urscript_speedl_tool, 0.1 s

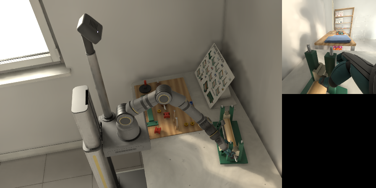R 360 1432 1026, 73 68 -3, -5 1 -100, 38, tips 13 13 105, 17 63 106, 3 64 106. Base. Camera 2283, -8 67 73, 99 12 0

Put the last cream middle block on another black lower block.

speedl(in_tool([-0.005, -0.005, -0.115, 0.00, -0.04, 0.00]), a=5)
rq_move(86)
set_thumb([0.000, -0.055, 0.000])
set_index([0.000, 0.057, 0.000])
set_middle([0.000, 0.054, 0.000])
set_base([0.000, 0.000, 0.00])
